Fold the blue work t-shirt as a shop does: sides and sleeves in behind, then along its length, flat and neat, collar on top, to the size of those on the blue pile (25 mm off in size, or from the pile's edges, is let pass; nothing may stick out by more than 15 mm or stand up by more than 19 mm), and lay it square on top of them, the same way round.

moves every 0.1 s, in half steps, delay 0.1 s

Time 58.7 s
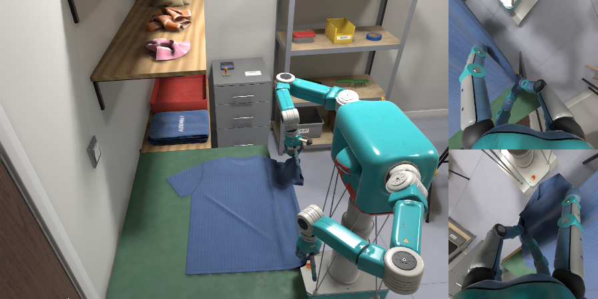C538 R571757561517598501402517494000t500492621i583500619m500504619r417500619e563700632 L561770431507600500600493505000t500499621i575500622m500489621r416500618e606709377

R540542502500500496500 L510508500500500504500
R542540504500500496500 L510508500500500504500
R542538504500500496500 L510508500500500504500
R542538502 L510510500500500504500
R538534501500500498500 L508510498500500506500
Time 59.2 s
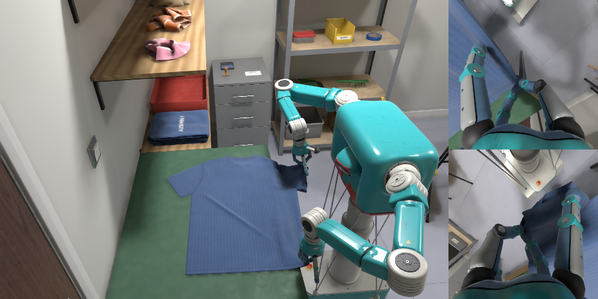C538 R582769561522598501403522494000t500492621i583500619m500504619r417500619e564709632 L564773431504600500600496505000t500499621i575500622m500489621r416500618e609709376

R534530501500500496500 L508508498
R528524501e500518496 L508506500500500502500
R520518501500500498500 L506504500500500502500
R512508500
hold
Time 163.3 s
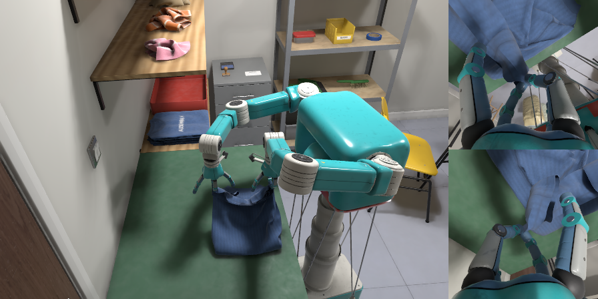C538 R477737488501600500523500403000t500491622i575500622m500502620r422500621e504691554 L533735488500600500476500597000t500512620i576500622m500501618r425500622e541659420

R509496484 L508496494 B496465479
R503500484500496500500 L502498494500496500500 B496463488
R509498468500492500500 L507498482500492500500 B495463488
R513494470500492502500 L513496484500492500500 B495462488
R513496480500494502500 L512496492500494500500 B495462486
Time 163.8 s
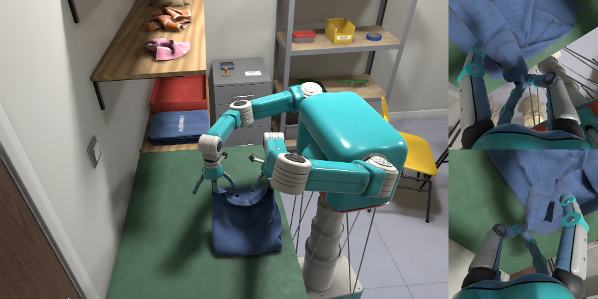C538 R477737487501600500523500403000t500491622i575500622m500502620r422500621e508691552 L534735488500600500476500597000t500512620i576500622m500501618r425500622e537658419

R504498490 L506498496 B496461486
R504498488500498500500 L504498492500496500500 B496461487
R505496484500496500500 L504498492 B496460495
R509496478500494500500 L506496488500494502500 B495459496
R509498482 L508496490 B496459493
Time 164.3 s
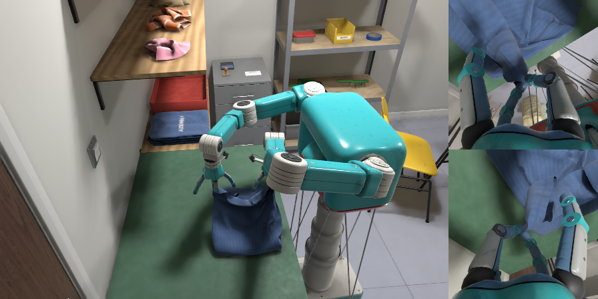C538 R478736488501600500523500403000t500491622i575500622m500502620r422500621e511690551 L534735488500600500476500597000t500512620i576500622m500501618r425500622e533658419

R504498494500498500500 B496460489
R500498502
R504496492500498500500 L502498496500498500500 B497459498
R506494490
R504496496500498502500 L504498498500498500500
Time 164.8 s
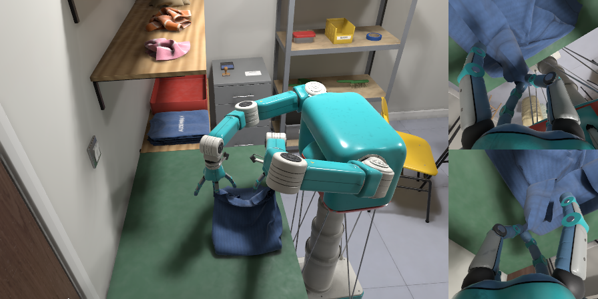C538 R479736487501600500524500403000t500491622i575500622m500502620r422500621e513690549 L535735487500600500475500597000t500512620i576500622m500501618r425500622e533657419

R502498498
hold
hold
L502496498
R502496500
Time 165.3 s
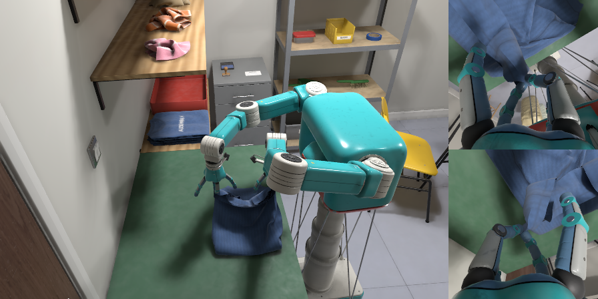C538 R479736486500600500525500403000t500491622i575500622m500502620r422500621e514690548 L535735487500600500474500597000t500512620i576500622m500501618r425500622e533657419

hold
hold
hold
B500500500
hold
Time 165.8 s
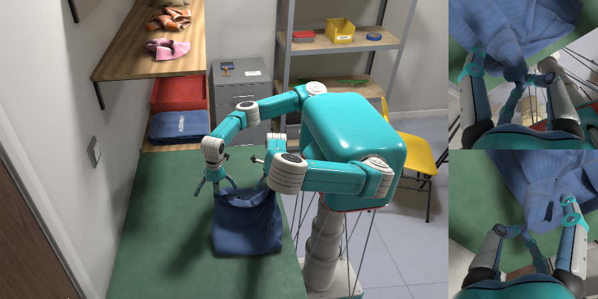C538 R479736486500600500525500403000t500491622i575500622m500502620r422500621e514690548 L535735487500600500474500597000t500512620i576500622m500501618r425500622e533657419

R500502504 L504502504
R501504516 L509506514
R501508522 L517508523
R499514522 L517514525
R497520524498498500500 L513518527
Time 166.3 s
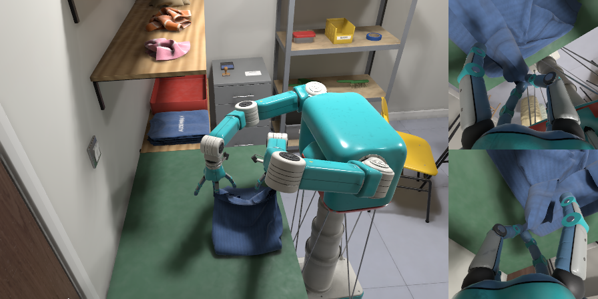C538 R479738488500600500525500403000t500491622i575500622m500502620r422500621e512691551 L537736489500600500474500597000t500512620i576500622m500501618r425500622e532658422

R497520530 L513522531
R499522534498498500500 L511524534498500500500
R501524534496500500500 L509526536494500500500
R499528534494500500500 L505528534494500500500
R499528534492500500500 L503528534494500500500
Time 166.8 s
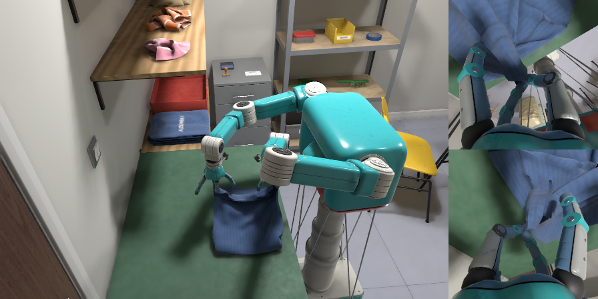C538 R478745496500600498526498404000t500491622i575500622m500502620r422500621e510697561 L539743498500600498474502597000t500512620i576500622m500501618r425500622e529662433

R501528532492500500500 L503528534494500500500
R501528534494500500500 L503528534494500500500
R499528534494500500500 L503528532494500500500
R499530532496500500500 L501530532494500500500
R499530532496500500500 L501530532496500500500
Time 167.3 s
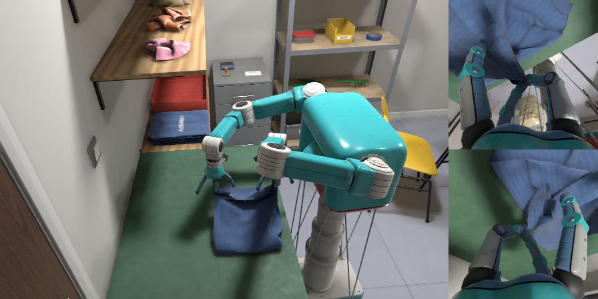C538 R478754506500600491526492404000t500491622i575500622m500502620r422500621e510704574 L540752507501600492474508596000t500512620i576500622m500501618r425500622e527669447

R501530532496500500500 L501528530496500500500
R501526530496500500500 L501528528496500500500
R501524526496500500500 L501526526496500500500
R499520520496500500500 L501520522
R501514516 L501514518498500502500
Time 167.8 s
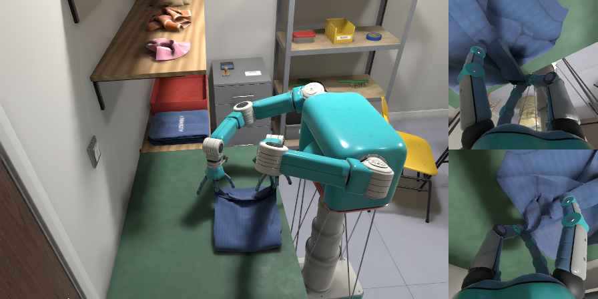C538 R477763514501599487526488404000t500491622i575500622m500502620r422500621e512710583 L539761515501599487474513596000t500512620i576500622m500501618r425500622e528676458

R502508510 L502508510
hold
hold
hold
hold
